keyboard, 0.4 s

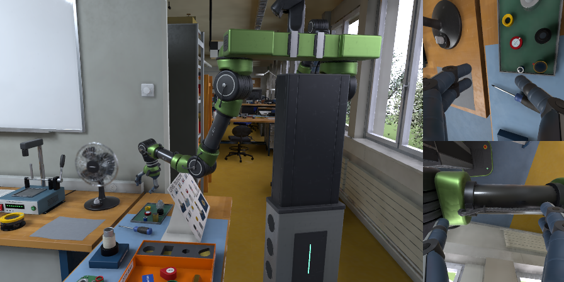R 518 -68 1357, 0 100 0, -19 0 98, 126, tips 0 -75 145, 12 74 147, -12 74 147. L -353 522 1453, -41 86 29, 84 48 -26, 62, tips 0 40 146, 12 -39 147, -12 -39 147. Base. Camera 1558, 0 18 98, 100 -1 0

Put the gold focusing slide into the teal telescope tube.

L> d34 f51 s11 k6 q20 l19 x31 thumb 0 -11 -3 index 0 8 -2 middle 0 8 -2
